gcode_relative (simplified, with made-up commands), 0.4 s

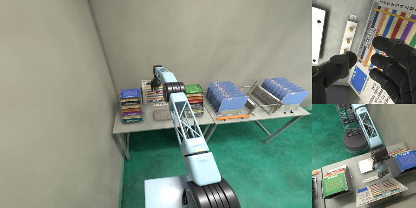R 1054 83 246, 19 5 -98, 94 27 19, 22, tips 0 -24 176, 30 21 178, 0 21 178, -30 21 178. Base. Head -6 43. Camera 23 194 1006, 73 -8 -68, -11 -99 0

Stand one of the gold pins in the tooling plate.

G91 G1 X-0.1 Y-0.6 Z-40.0 A0.0 B0.0 C0.0 S22.9
